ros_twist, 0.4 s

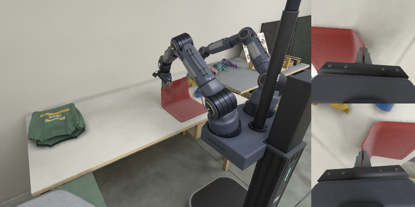R 646 -114 993, 22 47 -85, -97 -1 -25, 3. L 639 116 978, 26 -9 -96, 97 0 26, 3. Base. Camera -430 847 1589, 74 -45 -50, -54 -84 -3

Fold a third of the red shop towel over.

right_twist: {linear: {x: 0.085, y: 0.000, z: -0.081}, angular: {x: -0.01, y: -0.11, z: 0.00}}
right_gripper: {position: 0.000}
left_twist: {linear: {x: 0.085, y: 0.000, z: -0.079}, angular: {x: 0.01, y: -0.13, z: 0.01}}
left_gripper: {position: 0.000}
cmd_vel: {linear: {x: 0.000, y: 0.000}, angular: {z: 0.000}}
